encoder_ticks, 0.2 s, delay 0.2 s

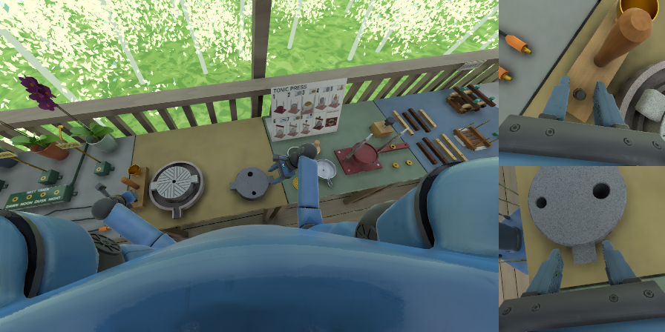R joints 10 -2 105 33 -109 85, 411 -156 842, -4 53 -85, 100 8 0, 58. L joints 52 -5 107 13 -73 156, 379 529 830, 46 26 -85, 48 -88 0, 36. Torso joints 691. Base. Camera 93 -6 1597, 45 -5 -89, -11 -99 0
2159,2031,3247,2422,807,3016,58,2645,1990,3265,2191,1221,3819,36,691,0,0,2048

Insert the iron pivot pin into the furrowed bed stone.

2159,2031,3246,2422,808,3016,58,2644,1992,3255,2191,1228,3818,0,691,0,0,2048
